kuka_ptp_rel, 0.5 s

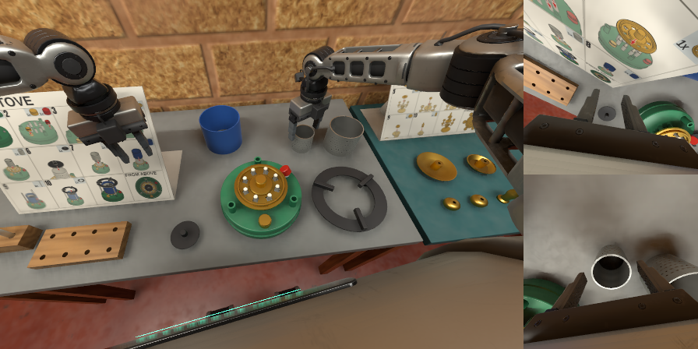R joints 83 36 -104 66 -88 71 12, 543 -265 74, -1 0 -100, 32 -95 0, 90. L joints 100 41 -109 96 95 -77 66, 469 190 172, 1 1 -100, 22 -98 -1, 40. Torso joints 439. Base. Head -14 55. Camera 110 -17 521, 55 -14 -82, -24 -97 0

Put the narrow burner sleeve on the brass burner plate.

R: PTP_REL {A1 -1.21, A2 -0.33, A3 -0.23, A4 -0.62, A5 -0.68, A6 -1.54, A7 0.03}
